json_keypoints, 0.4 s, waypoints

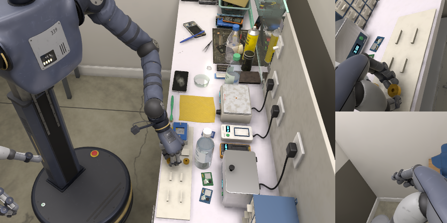R 460 -372 500, 76 36 -54, 45 -89 3, 96, tips 15 -12 123, 21 106 124, 4 106 125, -13 107 122, -28 104 102. L 501 104 32, 1 0 -100, -96 28 -1, 18, tips 15 -31 124, 24 -63 125, 6 -64 125, -10 -40 60, -21 -40 54. Base. Camera 896 -499 1097, -38 56 -74, 83 56 1
{"right": {"points": [368.6, -415.3, 564.3, 433.8, -320.0, 497.7, 485.9, -423.6, 501.5], "thumb": [14.9, -12.0, 123.1], "index": [21.1, 105.6, 124.2], "middle": [3.9, 106.3, 125.3], "ring": [-12.5, 106.7, 121.6], "little": [-28.1, 104.4, 102.2]}, "left": {"points": [500.3, 104.3, 152.0, 482.9, 109.7, 31.9, 519.2, 99.2, 32.1], "thumb": [15.1, -30.6, 123.9], "index": [23.6, -62.9, 125.5], "middle": [6.2, -63.8, 124.8], "ring": [-9.5, -40.3, 60.4], "little": [-21.0, -39.5, 54.4]}, "base": [0.0, 0.0, 0.000]}

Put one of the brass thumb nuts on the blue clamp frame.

{"right": {"points": [368.5, -415.4, 564.2, 433.7, -320.1, 497.7, 485.8, -423.7, 501.5]}, "left": {"points": [500.6, 103.8, 163.3, 490.4, 107.1, 43.2, 512.2, 100.8, 43.3], "thumb": [16.3, -38.8, 121.8], "index": [22.8, -58.4, 124.1], "middle": [6.0, -59.9, 123.6], "ring": [-10.5, -42.0, 55.9], "little": [-21.0, -40.5, 52.4]}}
